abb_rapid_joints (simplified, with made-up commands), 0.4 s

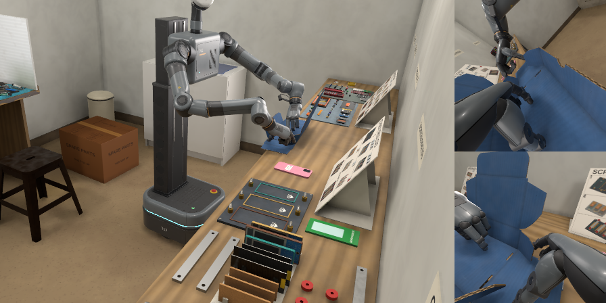R joints 32 37 -23 84 69 -58 13, 659 -161 852, -14 49 -86, 96 29 1, 70, tips 17 -12 122, 29 106 124, 6 44 75, -13 40 67. L joints 48 34 -50 86 68 -56 -35, 641 26 840, 21 3 -98, -21 98 -2, 43, tips 18 -6 124, 27 -88 124, 6 -44 73, -13 -41 65. Torso joints 630. Base. Camera 1229 -1763 1574, -43 80 -43, 86 50 7
T_ROB_R: MoveAbsJ [31.6,37.1,-23.3,84.4,68.6,-58.4,13.2], v10, fine, tool0;
T_ROB_R: g_MoveTo 70.1;
T_ROB_R: Set_thumb [17.1,-12.0,122.1];
T_ROB_R: Set_index [29.0,105.5,123.6];
T_ROB_R: Set_middle [5.6,43.6,75.4];
T_ROB_R: Set_ring [-13.1,39.9,67.2];
T_ROB_L: MoveAbsJ [48.4,33.9,-49.5,85.6,68.3,-55.5,-35.2], v10, fine, tool0;
T_ROB_L: g_MoveTo 43.2;
T_ROB_L: Set_thumb [17.7,-6.0,123.7];
T_ROB_L: Set_index [27.3,-87.6,124.3];
T_ROB_L: Set_middle [5.6,-43.8,73.5];
T_ROB_L: Set_ring [-13.2,-40.8,65.4];
Set_torso [630.4];
Set_base [0.0,0.0,0.0];

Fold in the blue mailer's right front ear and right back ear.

T_ROB_R: MoveAbsJ [29.7,37.9,-23.0,87.2,68.4,-58.7,14.0], v40, fine, tool0;
T_ROB_R: g_MoveTo 69.5;
T_ROB_R: Set_thumb [17.2,-11.6,122.1];
T_ROB_R: Set_index [29.1,104.7,124.1];
T_ROB_R: Set_middle [5.6,43.6,75.3];
T_ROB_R: Set_ring [-13.0,39.7,67.2];
T_ROB_L: MoveAbsJ [48.4,33.2,-50.3,83.4,68.0,-55.0,-36.2], v30, fine, tool0;
T_ROB_L: g_MoveTo 44.5;
T_ROB_L: Set_thumb [16.8,-4.6,123.7];
T_ROB_L: Set_index [27.2,-88.3,124.6];
T_ROB_L: Set_middle [5.6,-43.8,73.0];
T_ROB_L: Set_ring [-13.2,-40.8,65.5];
